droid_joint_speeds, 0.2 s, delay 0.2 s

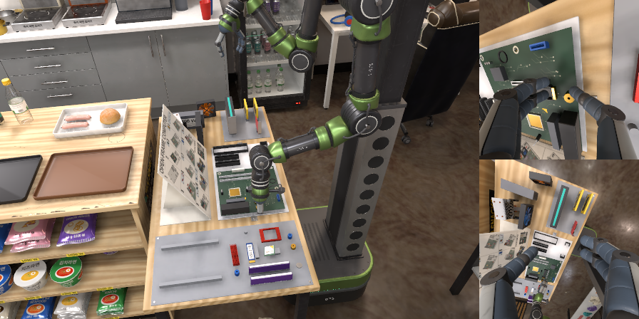R joints 27 -2 142 32 -109 148, 390 -315 406, 0 0 -100, -91 -41 0, 65, tips 0 -42 145, 12 40 146, -12 40 146. L joints 2 -13 89 -18 -72 -101, 344 214 38, -10 -36 -93, 23 90 -37, 30, tips 0 24 145, 12 -23 146, -12 -23 147. Torso joints 828. Base. Camera 488 1141 1068, -6 -75 -65, -99 11 -4

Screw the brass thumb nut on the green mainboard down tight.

[0.01, -0.01, 0.02, 0.01, -0.01, 0.00, 0.48, 0.000, 0.000, 0.000, 0.000, 0.000, 0.000, 0.000, 0.000, 0.000, -0.07, 0.01, -0.01, 0.00, -0.02, 0.07, 0.82, 0.000, 0.000, 0.000, 0.000, 0.000, 0.000, 0.000, 0.000, 0.000, 0.000, 0.001, 0.000, 0.00]
